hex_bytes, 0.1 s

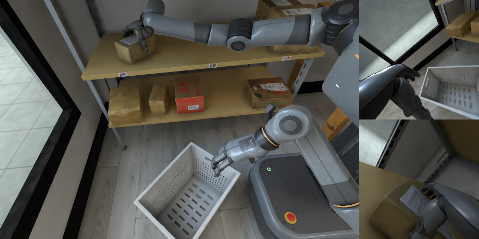R -242 393 897, -20 97 15, -76 -25 60, 96, tips 17 -18 120, 31 120 113, 6 116 118, -19 120 112. L 135 528 296, 0 100 0, 100 0 7, 96, tips 17 13 122, 29 -106 123, 6 -107 125, -18 -107 121. Camera 1176, -5 73 68, 100 7 0

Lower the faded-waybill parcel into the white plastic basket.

80080080080080080000080384480B7F97CF81C8007D5814800800800800800800800800800000800800800800800800800800800800800800
